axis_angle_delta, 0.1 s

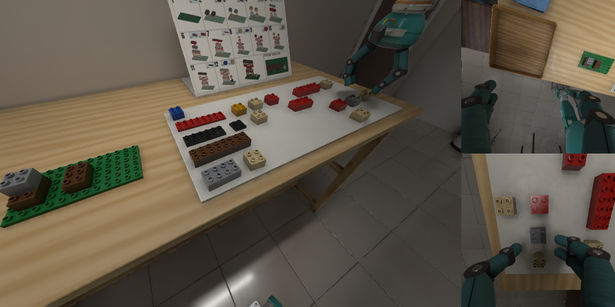R 276 -612 828, 1 -1 -100, 99 -14 1, 51, tips 0 -35 145, 12 34 147, -12 34 147. L 441 400 1124, 0 0 -100, 0 -100 0, 126, tips 0 75 145, 12 -74 147, -12 -74 147. Base. Head -39 46. Camera 169 -51 998, 54 -44 -72, -63 -78 0

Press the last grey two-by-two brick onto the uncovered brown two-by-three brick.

right position: 0.1 0.1 -1.0; gripper: 4.5; thumb: 0.0 0.5 0.0; index: 0.0 -0.5 0.0; middle: 0.0 -0.5 0.0
left position: 0.0 0.0 0.0
head: 0.1 0.0
